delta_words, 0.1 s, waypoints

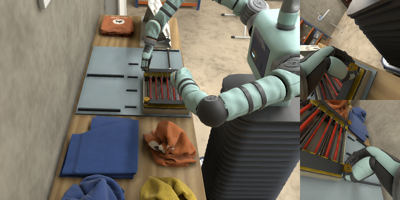R 23 846 1220, 0 100 0, -43 0 -90, 19, tips 12 22 104, 20 53 105, 6 54 105. L 205 846 981, 0 100 -1, -42 -1 -91, 18, tips 14 -25 104, 20 -56 105, 5 -56 104. Base. Camera 927, 3 66 75, 100 -5 0

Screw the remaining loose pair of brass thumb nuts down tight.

R near 1 cw 16 close 14t503514497i499492498m500494498 L up 1 cw 15 close 15t499487496i499506498m500504499 B500500500
